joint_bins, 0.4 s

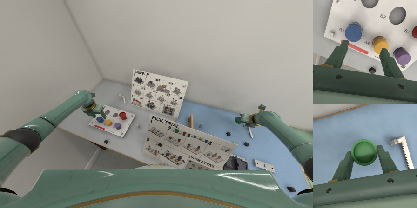R joints 18 51 -25 54 70 -46 18, 446 -595 82, 43 -14 -89, -33 -94 -2, 48. L joints 38 42 -47 64 82 -90 35, 463 398 103, -1 0 -100, -8 -100 0, 65. Torso joints 510. Base. Head 0 53. Camera 97 0 737, 60 0 -80, 0 -100 0

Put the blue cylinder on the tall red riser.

128 128 128 129 128 128 128 86 137 119 131 91 125 138 99 150 128 128 128 128 128 128
